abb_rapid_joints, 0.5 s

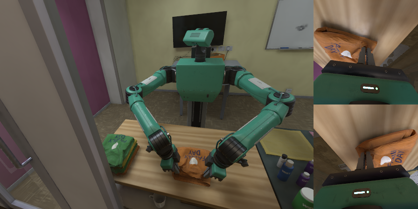R joints 90 19 -100 61 -65 74 -52, 719 -63 843, -13 33 -93, -99 -1 14, 5. L joints 89 21 -98 63 -67 75 -51, 716 72 847, -12 -34 -93, 99 0 -13, 5. Torso joints 543. Base. Camera 1184 15 1458, -83 -28 -48, -28 96 -7
T_ROB_R: MoveAbsJ [89.5,18.9,-99.8,60.9,-65.4,74.4,-51.7], vmax, fine, tool0;
T_ROB_R: g_MoveTo 5.4;
T_ROB_L: MoveAbsJ [89.0,20.7,-97.8,63.0,-67.3,74.8,-50.5], vmax, fine, tool0;
T_ROB_L: g_MoveTo 4.7;
Set_torso [543.3];
Set_base [0.0,0.0,0.0];

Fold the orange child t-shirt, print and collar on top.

T_ROB_R: MoveAbsJ [89.5,19.1,-99.9,61.4,-66.0,73.3,-51.4], vmax, fine, tool0;
T_ROB_R: g_MoveTo 15.1;
T_ROB_L: MoveAbsJ [89.0,20.7,-98.0,63.2,-68.1,74.1,-50.6], vmax, fine, tool0;
T_ROB_L: g_MoveTo 14.6;
